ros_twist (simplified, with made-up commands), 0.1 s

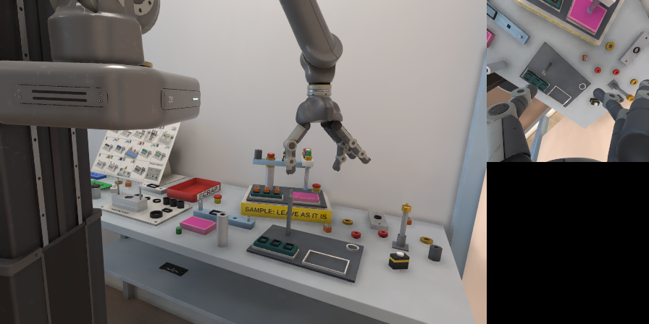R 424 349 216, 5 2 -100, 94 33 6, 107, tips 0 -71 176, 30 125 157, 0 59 178, -30 125 157. Base. Camera 319 -452 385, -11 97 -21, 99 12 4

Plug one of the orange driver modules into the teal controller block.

twist: {linear: {x: 0.142, y: 0.148, z: -0.109}, angular: {x: -0.06, y: 0.00, z: -1.25}}
gripper: {position: 0.089}
thumb: {thumb_x: 0.000, thumb_y: 0.020, thumb_z: 0.000}
index: {index_x: 0.000, index_y: 0.000, index_z: 0.000}
middle: {middle_x: 0.000, middle_y: -0.036, middle_z: -0.001}
ring: {ring_x: 0.000, ring_y: 0.000, ring_z: 0.000}
cmd_vel: {linear: {x: 0.000, y: 0.000}, angular: {z: 0.00}}
